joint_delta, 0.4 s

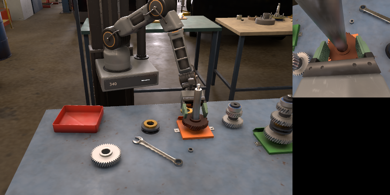R joints -40 51 109 -118 53 -20, 542 234 79, 88 -17 -44, -19 -98 1, 74. Torso joints 531. Base. Camera 1355 -216 636, -85 25 -47, 28 96 0

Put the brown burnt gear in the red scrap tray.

R510508487492495497500 B500500500
